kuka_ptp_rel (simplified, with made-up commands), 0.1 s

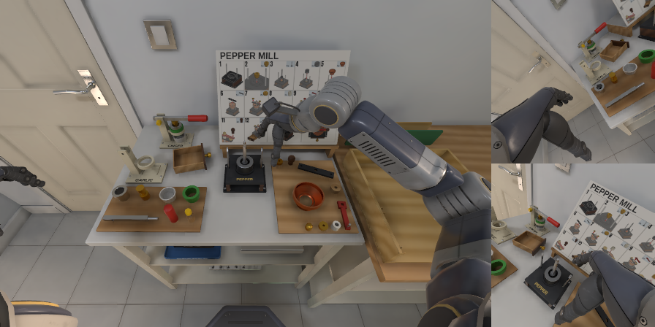R joints 37 74 -67 101 62 -78 48, 518 -56 186, -7 26 -96, 97 24 0, 96, tips 15 -12 123, 24 104 125, 7 106 125, -10 40 66, -21 39 60. L joints -81 -59 137 108 74 -103 -12, 328 479 197, 0 0 -100, -100 0 0, 96, tips 15 12 123, 21 -106 124, 4 -106 125, -13 -107 122, -28 -104 102. Torso joints 561. Base. Head 0 49. Camera 111 2 579, 66 0 -75, 0 -100 0

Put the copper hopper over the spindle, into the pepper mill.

R: PTP_REL {A1 3.76, A2 -1.24, A3 -1.95, A4 3.62, A5 -1.99, A6 -0.47, A7 0.44}
L: PTP_REL {A1 0.08, A2 0.25, A3 -0.15, A4 0.07, A5 -0.19, A6 0.11, A7 -0.13}
SET_torso({t1 1.5})
